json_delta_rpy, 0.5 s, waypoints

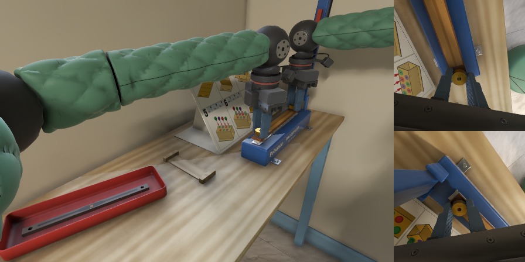R 946 -197 87, 0 0 -100, -98 -17 0, 25. L 802 -26 87, 0 0 -100, -98 -18 0, 25. Camera 304 197 369, 88 -10 -47, -13 -99 -5

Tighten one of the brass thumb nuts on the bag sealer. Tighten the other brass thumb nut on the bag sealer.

{"right": {"position": {"x": 0.4, "y": 0.3, "z": -0.4}, "rotation": {"roll": 0.1, "pitch": 0.1, "yaw": 5.2}, "grip": 0.36}, "left": {"position": {"x": 1.1, "y": 1.1, "z": 0.4}, "rotation": {"roll": -0.1, "pitch": -0.1, "yaw": 5.4}, "grip": 0.36}}
